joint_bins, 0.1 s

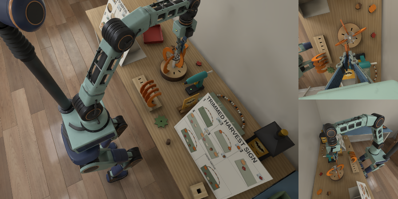R joints -9 30 3 69 -2 82 -82, 577 105 254, -1 -1 -100, 100 7 -1, 5. Torso joints 285. Base. Camera 88 -495 1061, 22 43 -87, 89 -45 0

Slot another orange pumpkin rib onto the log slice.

129 134 130 126 126 124 117 0 128 128 128 128
